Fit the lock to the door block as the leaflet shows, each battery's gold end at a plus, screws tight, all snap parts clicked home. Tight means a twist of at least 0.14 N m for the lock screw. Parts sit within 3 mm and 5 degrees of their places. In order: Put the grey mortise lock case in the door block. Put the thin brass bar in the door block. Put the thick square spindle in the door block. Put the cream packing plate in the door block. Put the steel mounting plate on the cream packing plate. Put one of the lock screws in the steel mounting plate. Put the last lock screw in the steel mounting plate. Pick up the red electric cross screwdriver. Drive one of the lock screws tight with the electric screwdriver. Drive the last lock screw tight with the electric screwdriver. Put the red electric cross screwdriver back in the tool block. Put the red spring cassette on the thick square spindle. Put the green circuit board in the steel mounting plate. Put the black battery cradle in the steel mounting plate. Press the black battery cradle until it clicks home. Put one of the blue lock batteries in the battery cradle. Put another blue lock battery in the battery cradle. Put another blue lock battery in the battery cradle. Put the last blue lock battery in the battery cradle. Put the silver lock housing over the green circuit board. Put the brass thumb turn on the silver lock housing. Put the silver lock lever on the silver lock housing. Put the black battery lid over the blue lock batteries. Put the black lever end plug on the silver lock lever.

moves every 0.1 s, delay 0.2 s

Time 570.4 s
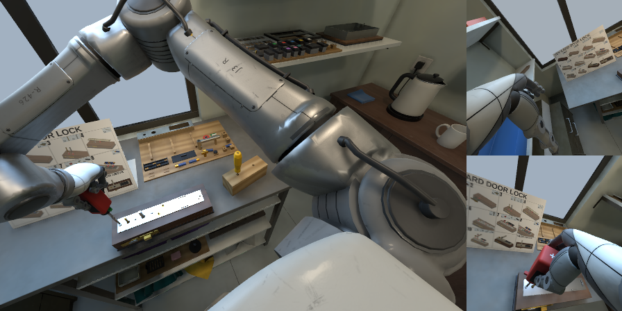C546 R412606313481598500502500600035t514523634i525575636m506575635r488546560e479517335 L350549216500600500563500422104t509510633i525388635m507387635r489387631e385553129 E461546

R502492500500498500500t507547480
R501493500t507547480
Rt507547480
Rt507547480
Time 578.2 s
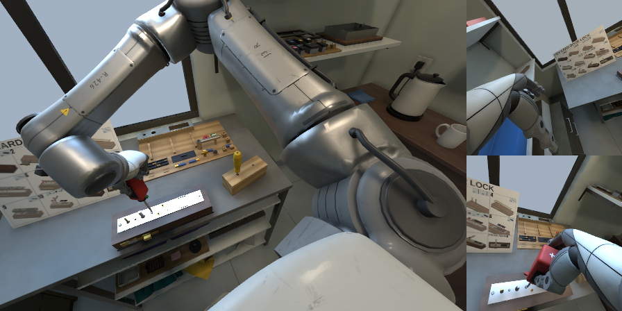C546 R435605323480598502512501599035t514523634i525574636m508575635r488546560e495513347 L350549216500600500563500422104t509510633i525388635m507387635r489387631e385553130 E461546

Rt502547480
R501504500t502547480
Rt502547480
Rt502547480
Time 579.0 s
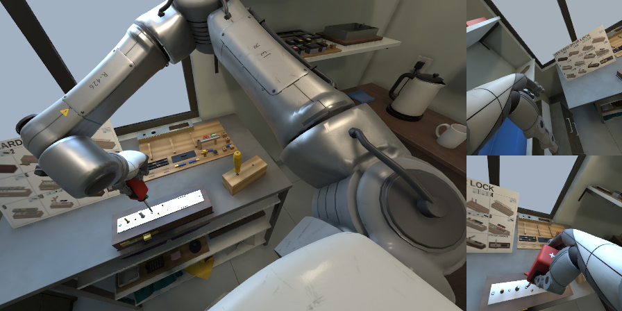C546 R435605323480598502512501599035t514523634i525574636m508575635r488546560e495513347 L350549216500600500563500422104t509510633i525388635m507387635r489387631e385553130 E461546

R502503501t502547480
Rt502547480
Rt502547480
Rt502547480
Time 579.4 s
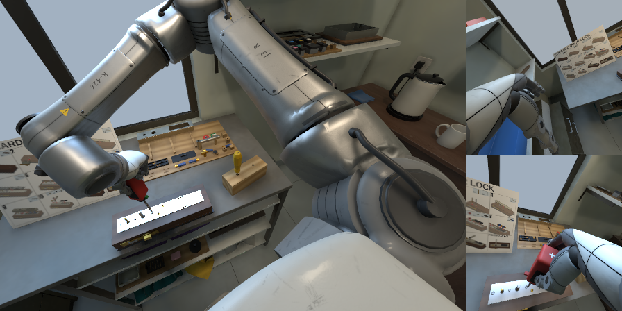C546 R435605323480598502512501599035t514523634i525574636m508575635r488546560e495513347 L350549216500600500563500422104t509510633i525388635m507387635r489387631e385553130 E461546

Rt502547480
Rt502547480
Rt502547480
Rt502547480
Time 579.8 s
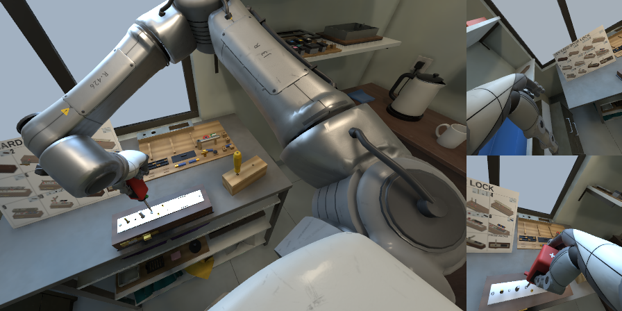C546 R435605323480598502512501599035t514523634i525574636m508575635r488546560e495513347 L350549216500600500563500422104t509510633i525388635m507387635r489387631e385553129 E461546

Rt502547480
Rt502547480
Rt502547480
Rt502547480
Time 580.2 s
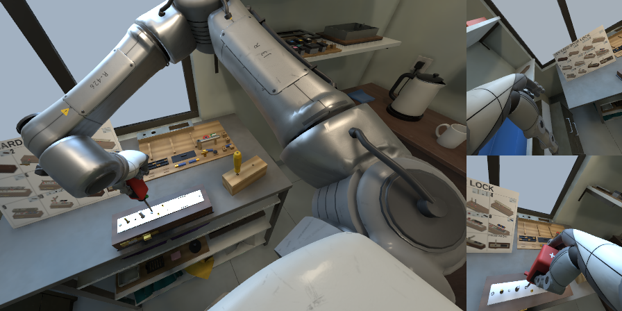C546 R435605323480598502512501599035t514523634i525574636m508575635r488546560e495513347 L350549216500600500563500422104t509510633i525388635m507387635r489387631e385553129 E461546

Rt502547480
R501501500500499500500t502547480
R501500500500497500500t502547480
R502499500500496500500t502547480
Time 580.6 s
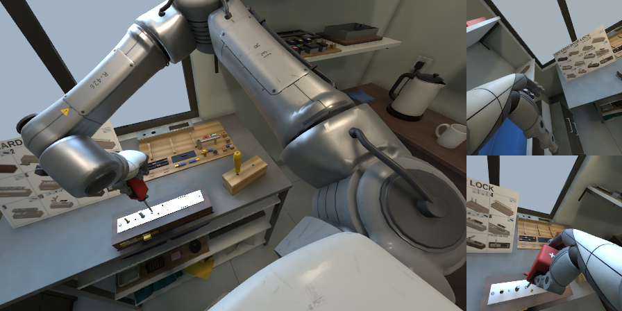C546 R435605323480598502512501599035t514523634i525574636m508575635r488546560e496513347 L350549216500600500563500422104t509510633i525388635m507387635r489387631e385553130 E461546

R502498500500497501500t502547480
R502497500501497501500t502547480
R501497499501497500500t502547480
R501496499500498500500t502547480
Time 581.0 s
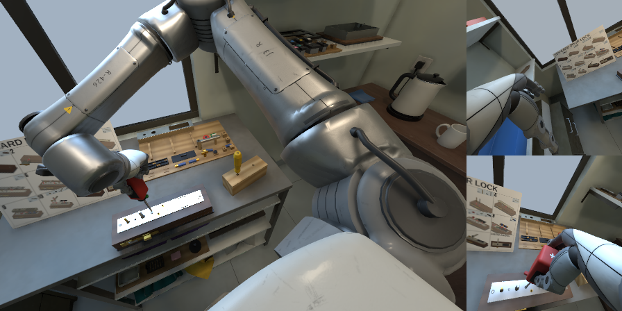C546 R435605323479598501507501600035t514523634i525574636m508575635r488546560e497512348 L350549216500600500563500422104t509510633i525388635m507387635r489387631e385553129 E461546

R501496500500498500500t502547480
R502496500500498500500t502547480i498475491
R502496500500498500500t502547480
R502493500500498501500t502547480i497475491
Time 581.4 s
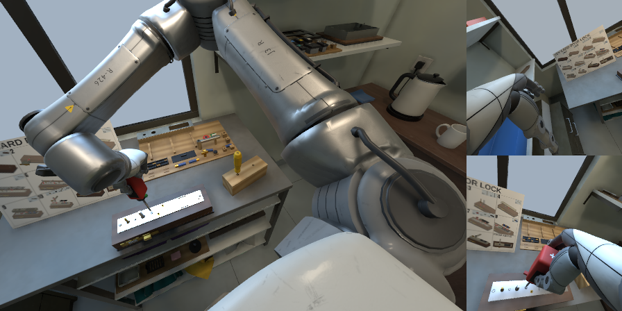C546 R435604323480598500503500600035t514523634i525574636m508575635r488546560e498512348 L350549216500600500563500422104t509510633i525388635m507387635r489387631e385553129 E461546

R502492500t502547480
R502494499t502547480
Rt502547480
Rt502547480
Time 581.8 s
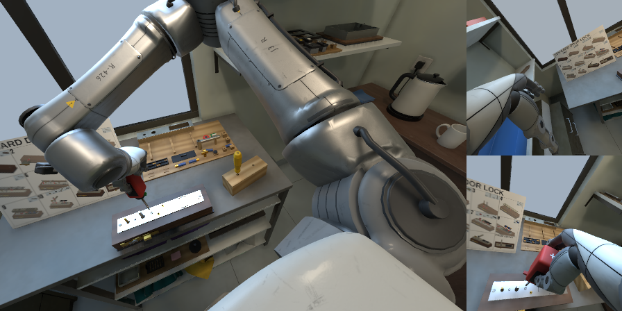C546 R435602323479598500501500600035t514523634i527574636m508575635r488546560e499510348 L350549216500600500563500422104t509510633i525388635m507387635r489387631e385553129 E461546

Rt502547480
Rt502547480
Rt502547480
Rt502547480
Rt503547480
Rt503547480
Rt503547480
Rt503547480
Rt503547480
R502501499499505499500t503547480
R502505499499512498500t503547480
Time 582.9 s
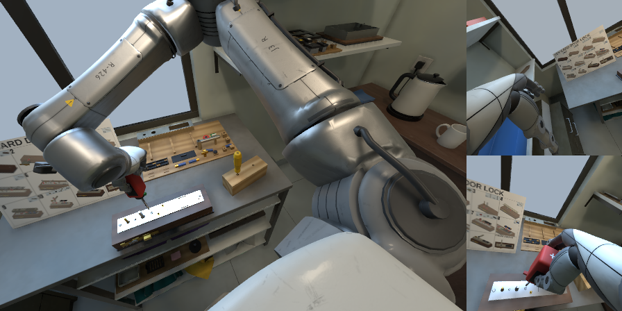C546 R435602323479598500501500600035t514523634i527574636m508575635r488546560e499510348 L350549216500600500563500422104t509510633i525388635m507387635r489387631e385553129 E461546

R501506499499512498500t503547480
R501505499t503547480
R502503500t503547480
R503503500t503547480
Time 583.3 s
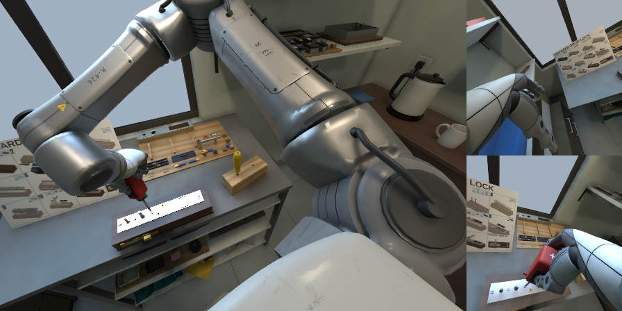C546 R435605323482598501514502599035t514523634i527574636m508575635r488546560e495513347 L350549216500600500563500422104t509510633i525388635m507387635r489387631e385553129 E461546

R502503500t504547480
R501503500t504547480
R501503500t504547480
Rt504547480
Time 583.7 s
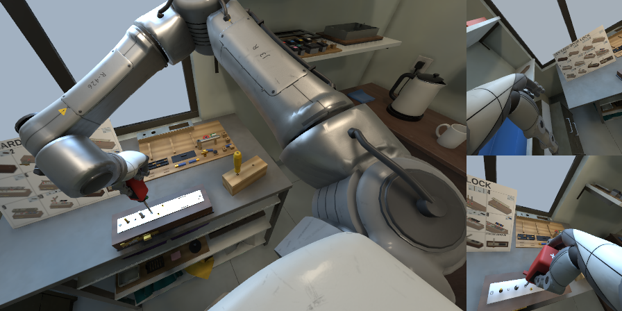C546 R435606323482598501514502599035t514523634i527574635m508575635r488546560e495514347 L350549216500600500563500422104t509510633i525388635m507387635r489387631e385553129 E461546

Rt504547480
Rt504547480
Rt504547480
Rt504547480
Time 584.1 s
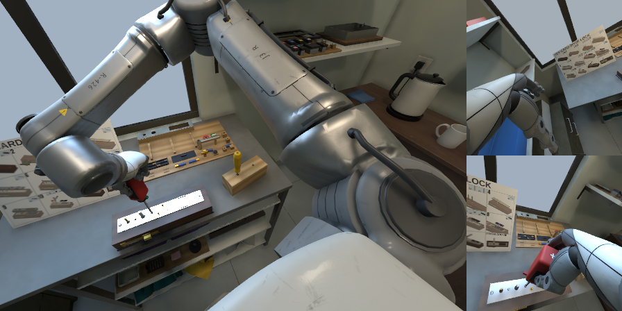C546 R435606323482598501514502599035t514523634i527574635m508575635r488546560e495514347 L350549216500600500563500422104t509510633i525388635m507387635r489387631e385553129 E461546

R502503500t504547480
Rt504547480
Rt504547480
R501503500t505547480
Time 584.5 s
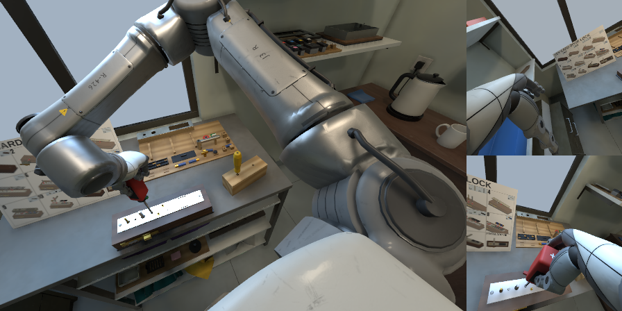C546 R435606323482598501514502599035t514523634i527574635m508575635r488546560e495514347 L350549216500600500563500422104t509510633i525388635m507387635r489387631e385553129 E461546

R501504500t505547480
Rt505547480
R502503500t505547480
Rt505547480
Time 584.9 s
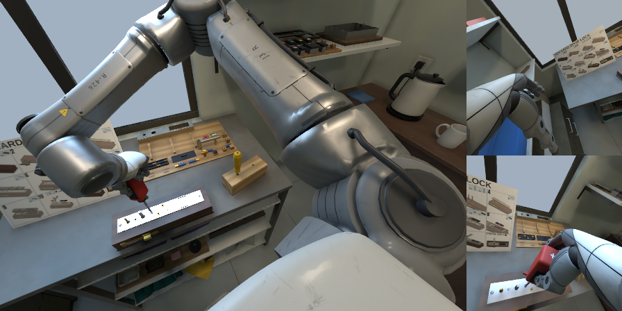C546 R435606323481598501514502599035t514523634i527574635m508575635r488546560e495514347 L350549216500600500563500422104t509510633i525388635m507387635r489387631e385553130 E461546

Rt505547480i495475491
R501504500t505547480
Rt505547481
R502503500t505547481
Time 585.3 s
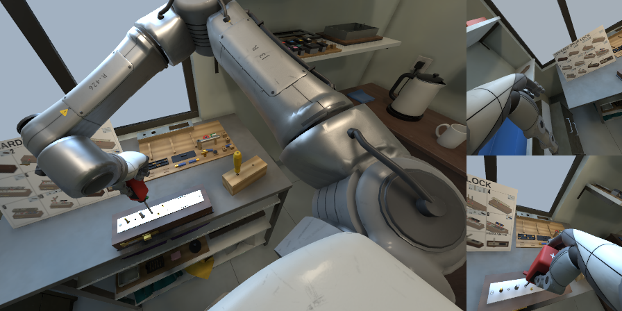C546 R435606323482598501514502599035t514523634i526574635m508575635r488546560e495514347 L350549216500600500563500422104t509510633i525388635m507387635r489387631e385553129 E461546

Rt505547481
R502504500t505547481
Rt505547480
Rt505547480
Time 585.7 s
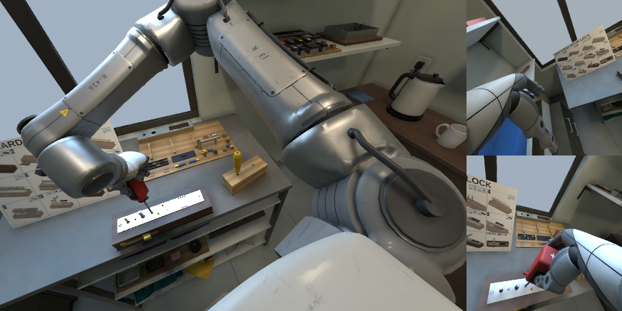C546 R435606323482598501514502599035t514523634i526574635m508575635r488546560e495514347 L350549216500600500563500422104t509510633i525388635m507387635r489387631e385553129 E461546

Rt505547481
Rt505547481
Rt505547480
Rt505547480
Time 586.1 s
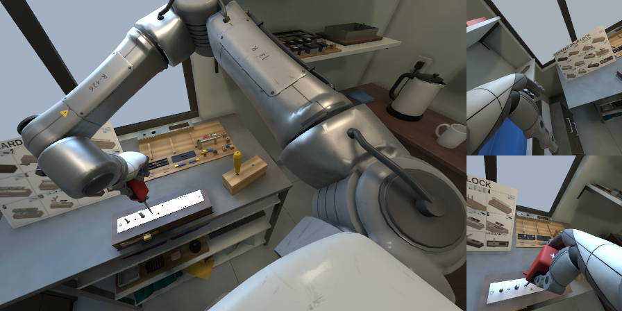C546 R435607323481598501514502599035t514523634i526574635m508575635r488546560e495514347 L350549216500600500563500422104t509510633i525388635m507387635r489387631e385553130 E461546

Rt505547480
Rt505547481
Rt506547481
R501504500t506547481
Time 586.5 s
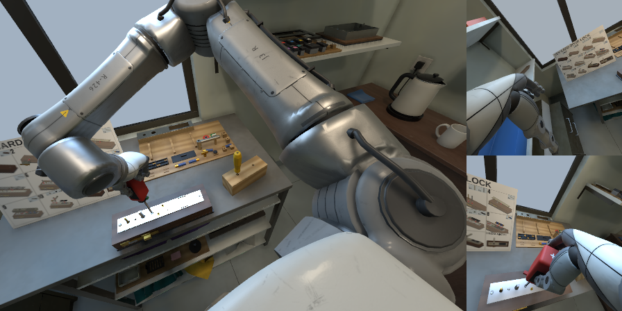C546 R435607323481598501514502599035t514523634i526574635m508575635r488546560e495515347 L350549216500600500563500422104t509510633i525388635m507387635r489387631e385553129 E461546

Rt506547480
Rt506547480
Rt506547481
Rt506547481
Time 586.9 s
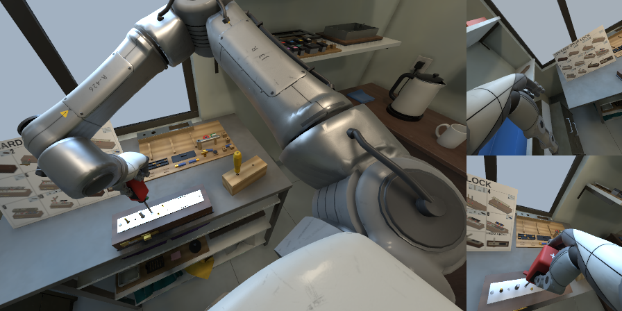C546 R435607323481598501514502599035t514523634i526574635m508575635r488546560e494515347 L350549216500600500563500422104t509510633i525388635m507387635r489387631e385553130 E461546

Rt506547480
Rt506547480
Rt506547480
Rt506547480
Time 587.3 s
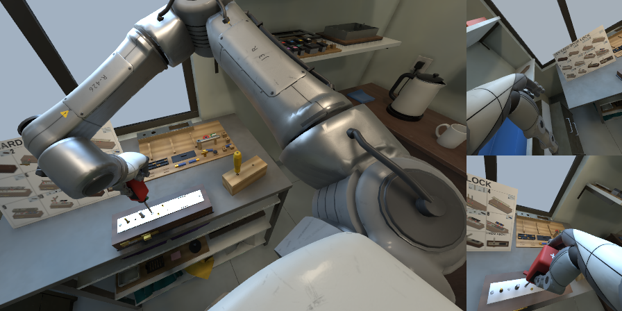C546 R435607323481598501514502599035t514523634i526574635m508575635r488546560e494515347 L350549216500600500563500422104t509510633i525388635m507387635r489387631e385553129 E461546

R502504500t506547480m498477490
Rt506547480
Rt506547480
Rt506547480
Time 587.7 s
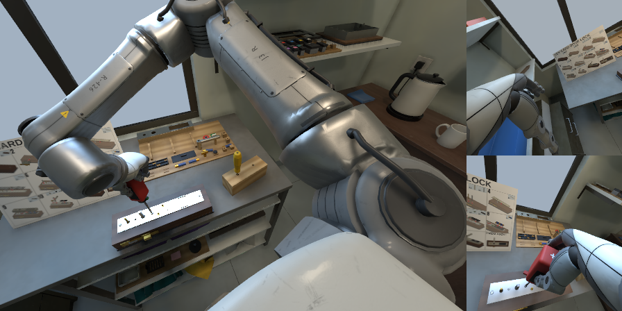C546 R435607323481598501514502599035t514523634i526574635m508575635r488546560e494515347 L350549216500600500563500422104t509510633i525388635m507387635r489387631e385553130 E461546

R502503500t506547480
Rt506547480
Rt506547480
R502504500t506547480
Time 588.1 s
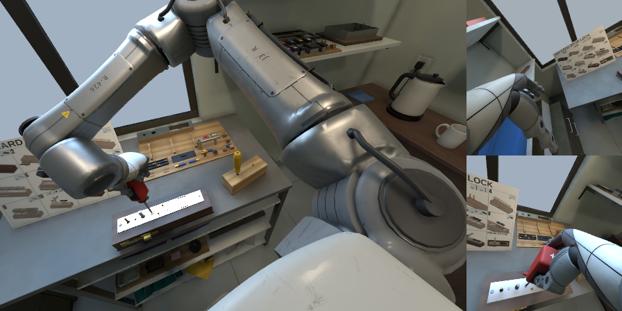C546 R435607323481598501512502599035t514523634i527574635m509575635r488546560e495515348 L350549216500600500563500422104t509510633i525388635m507387635r489387631e385553130 E461546

Rt506547480
Rt506547480
Rt506547480
Rt506547480
Rt506547480
Rt507547480
Rt507547480
Rt507547480
R501502500t507547480
R501501500500501500500t507547480m497476490
R502499500500499500500t507547480
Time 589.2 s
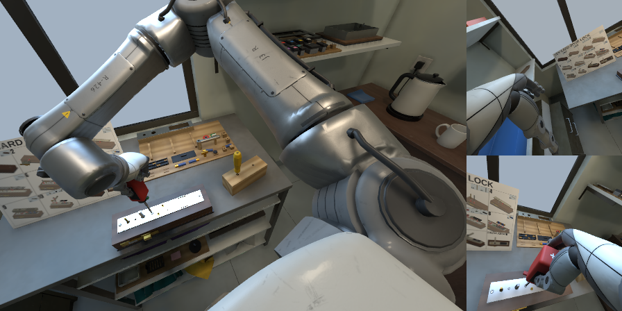C546 R435607323482598501512502599035t514523634i527574635m509575635r488546560e495515348 L350549216500600500563500422104t509510633i525388635m507387635r489387631e385553130 E461546

R502498500500498500500t507547480
R502498500500498500500t507547480
R502497500500499500500t507547480
R502496500500499500500t507547480
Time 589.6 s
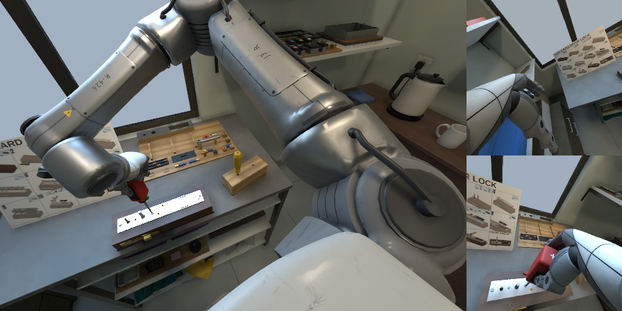C546 R435607323482598500508502600035t514523634i526574635m507575635r488546560e496514348 L350549216500600500563500422104t509510633i525388635m507387635r489387631e385553129 E461546

R501496500500499500500t507547480m499477490
R501495500500499500500t507547480
R502494500500499500500t507547480
R502492500500498500500t507547480
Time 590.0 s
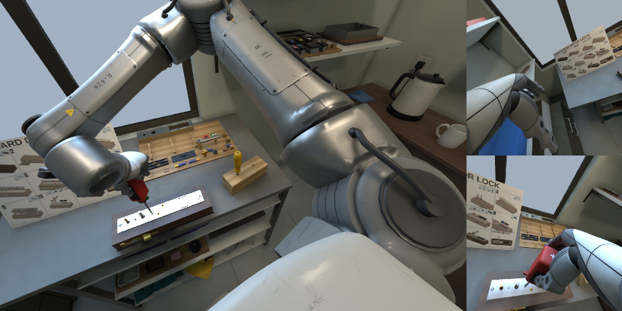C546 R435607323482598499506502600035t514523634i526574635m507575635r488546560e497514348 L350549216500600500563500422104t509510633i525388635m507387635r489387631e385553129 E461546

R502491499t507547480
R503488498t507547480
R505482497t507547480
R512473496500501500500t507547480
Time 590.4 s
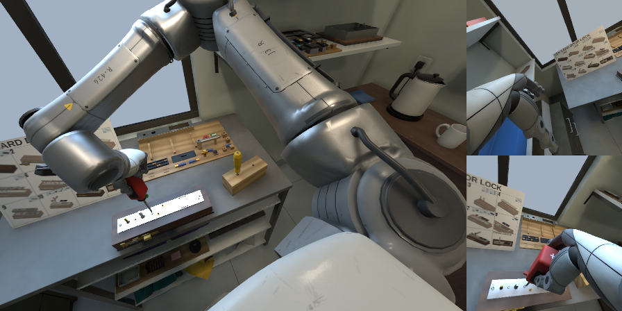C546 R435603323482598499504502600035t514523634i526574635m507575635r488546560e498511348 L350549216500600500563500422104t509510633i525388635m507387635r489387631e385553129 E461546

R523464495500504500500t507547480
R534459497500506500500t507547480
R542460503500509500500t507547480
R546464509500511500500t507547480
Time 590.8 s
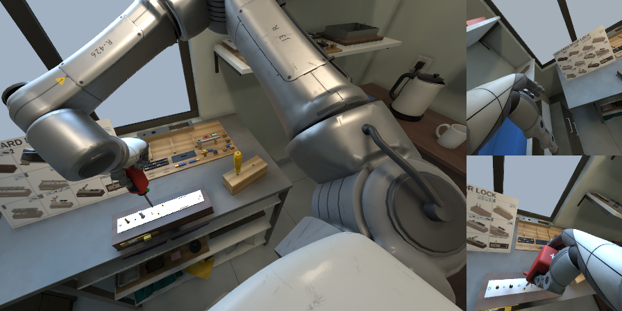C546 R444590321482598500509501600035t514523634i526574635m508575635r488546560e507502348 L350549216500600500563500422104t509510633i525388635m507387635r489387631e385553129 E461546

R547468514500512500500t507547480e544480504
R548472517500513499500t507547480e547483504
R550475519500513499500t507547480e550489503
R551478521500514499500t507547480e553494503
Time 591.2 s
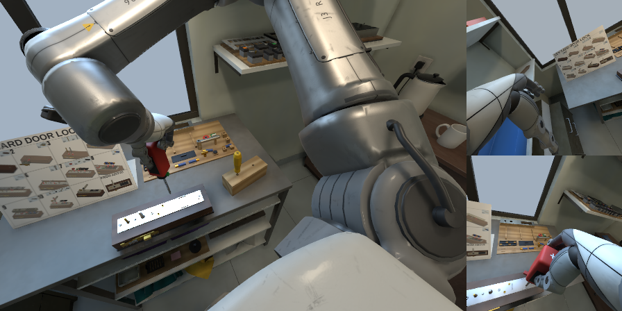C546 R462576327481598503525501597035t514523634i526574635m508575635r488546560e526494350 L350549216500600500563500422104t509510633i525388635m507387635r489387631e385553129 E461546

R552481523500515499500t507547480e555498502
R552485524500515499500t507547480e556502501
R552488526500515499500t507547480e556506499
R551492528500515499500t507547480e556509498
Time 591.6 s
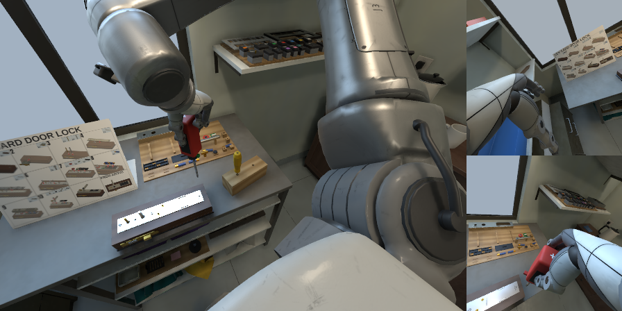C546 R483568336483598507544501590035t514523634i526574635m508575635r488546560e550492351 L350549216500600500563500422104t509510633i525388635m507387635r489387631e385553129 E461546

R551496529500515499500t507547480e555513496
R550500530500516499500t507547480e553517494
R549505531501516499500t507547480e549519493
R547512533501515499500t507547480e544521492
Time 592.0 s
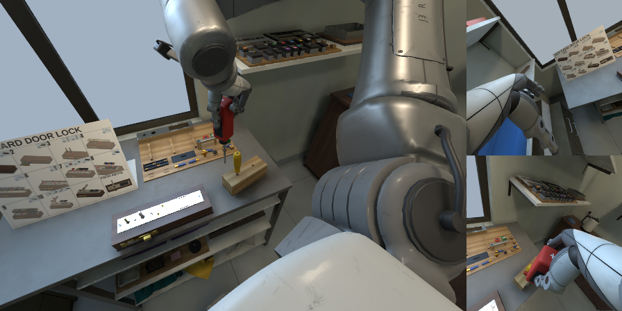C546 R504567348485598510562502578035t514523634i526574635m508575635r488546560e574498349 L350549216500600500563500422104t509510633i525388635m507387635r489387631e384553129 E461546

R544519533500514499500t507547480e538522492
R539527532500513500500t507547480e529520493
R531535531501512500500t507547480e518517498
R523542528501510499500t507547480
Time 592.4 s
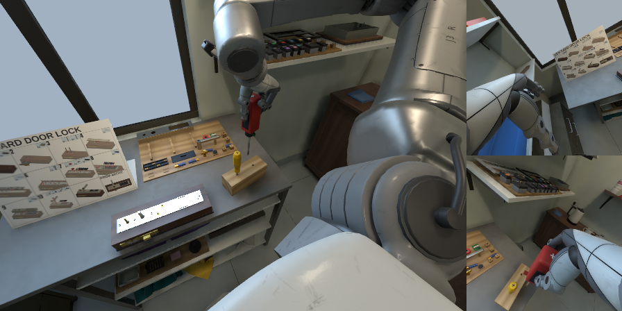C546 R521575362487598512577502564035t514523634i526574635m508575635r488546560e591507345 L350549216500600500563500422104t509510633i525388635m507387635r489387631e384553129 E461546

R514547523501507499500t507547480
R507545517501504500500t507547480
R502536511501502500500t507547480m498477490
R500526506t507547480
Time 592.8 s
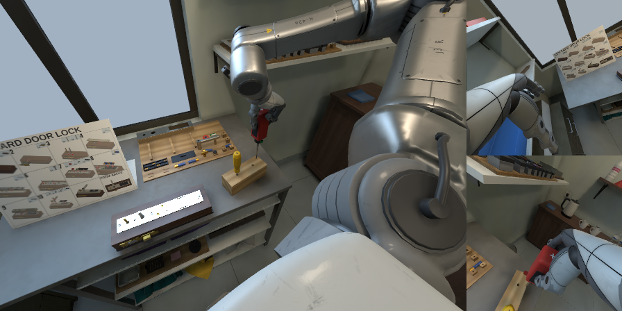C546 R528594373489598514583501555035t514523634i526574635m508575635r488546560e591513348 L350549216500600500563500422104t509510633i525388635m507387635r489387631e384553129 E461546

R500517502t507547480
R501510500t507547480
Rt507547480
Rt507547480
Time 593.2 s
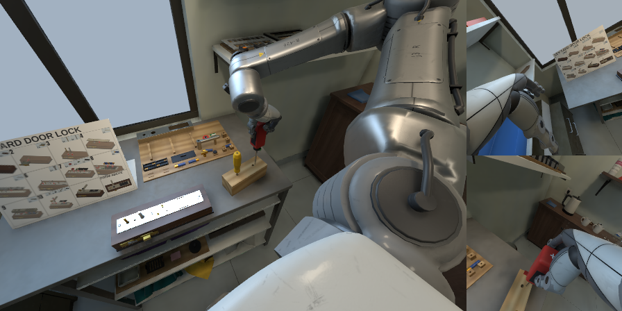C546 R528602374490598515584501555035t514523634i525574635m506575635r488546560e587516351 L350549215500600500563500422104t509510633i525388635m507387635r489387631e384553129 E461546

Rt507547480
Rt506547480
Rt506547480
Rt506547480
R500498499t506547480
Rt506547480
Rt506547480
Rt506547480
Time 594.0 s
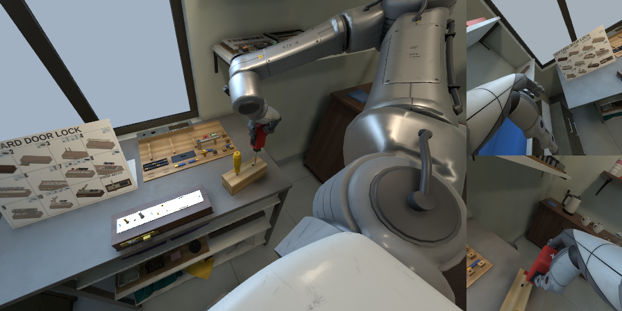C546 R527603374489598515584501555035t514523634i525574635m506575635r488546560e587516351 L350549216500600500563500422104t509510633i525388635m507387635r489387631e384553129 E461546

Rt506547480
R500499500t506547480
R498500503500499501500t506547480
R497501506500498501500t506547480
R498500505500498500500t506547480
Rt506547480
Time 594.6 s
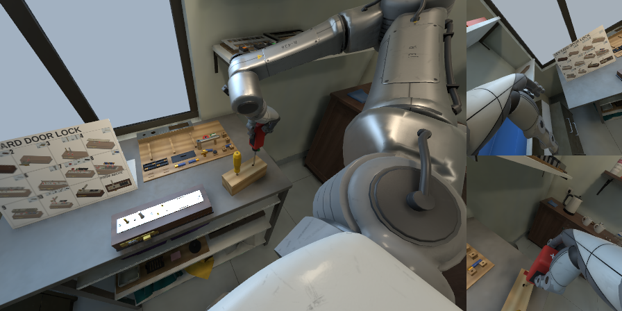C546 R526603376489598515583501556035t514523634i525574635m506575635r488546560e587516352 L350549216500600500563500422104t509510633i525388635m507387635r489387631e384553129 E461546

Rt506547480
Rt505547480
Rt505547480
R502499500500499501500t505547480
R502500500500498501500t505547480
R502502499500498501500t505547480
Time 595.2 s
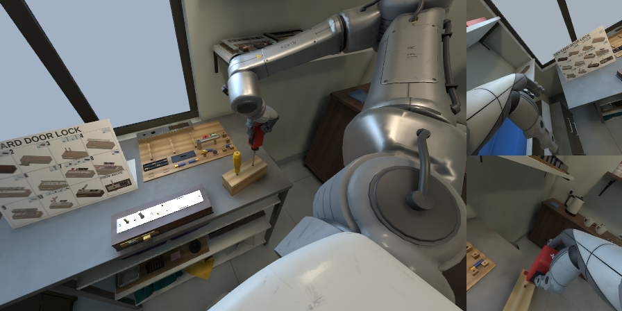C546 R526603377489598515582501557035t514523634i525574635m506575635r488546560e587516352 L350549215500600500563500422104t509510633i525388635m507387635r489387631e384553129 E461546

R502504499t505547480
R501506499t505547480
R501506499t505547480
R501504499t505547480
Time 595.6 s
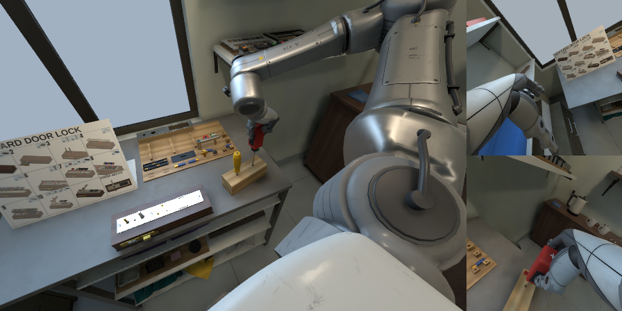C546 R526605377487598514581502559035t514523634i525574635m506575635r488546560e587517352 L350549216500600500563500422104t509510633i525388635m507387635r489387631e384553129 E461546

Rt505547480
Rt505547480
Rt505547480
Rt505547480
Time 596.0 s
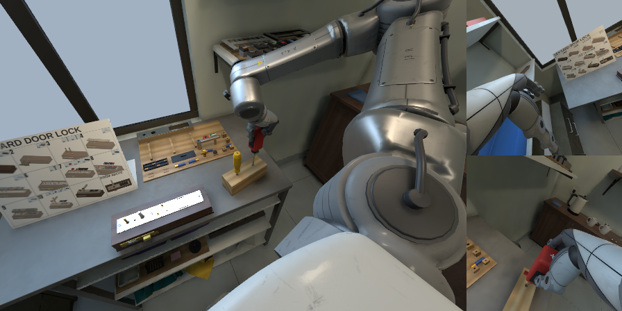C546 R526607377487598514581502559035t514523634i525574635m506575635r488546560e587517352 L350549215500600500563500422104t509510633i525388635m507387635r489387631e384553129 E461546

R500504499t504547480
R500510499t504547480
R501517499t504547480e490503506
R501520500t504547480
R501519500t504547480
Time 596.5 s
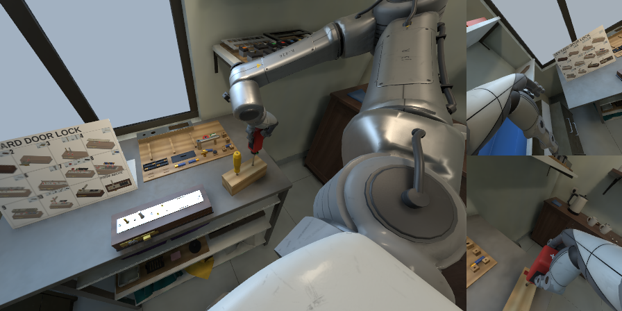C546 R526610377488598514581502559035t514523634i525574635m506575635r488546560e584518354 L350549216500600500563500422104t509510633i525388635m507387635r489387631e384553129 E461546

R501517499t504547480
R501513498t504547480
R501508498t504547480
R501504499t504547480
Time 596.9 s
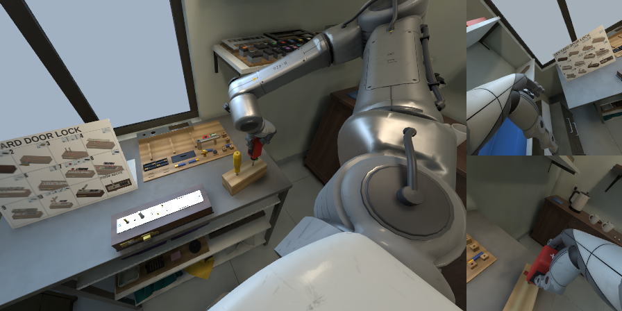C546 R526619377487598514581502559035t514523634i525574635m506575635r488546560e581521356 L350549215500600500563500422104t509510633i525388635m507387635r489387631e384553129 E461546

Rt504547480
Rt504547480
Rt504547480
Rt502539487i498480494m500481493
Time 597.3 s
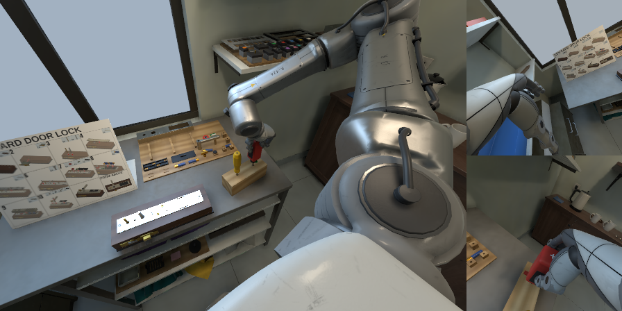C546 R526621377487598514581502559035t514523634i525574635m506575635r488546560e580522357 L350549215500600500563500422104t509510633i525388635m507387635r489387631e384553129 E461546

Rt500516497i499492498m500493498
R501499499t500499500i500501500m499500500
Rm499501500
Ri500501500
Rt500501500i500501500m500501500
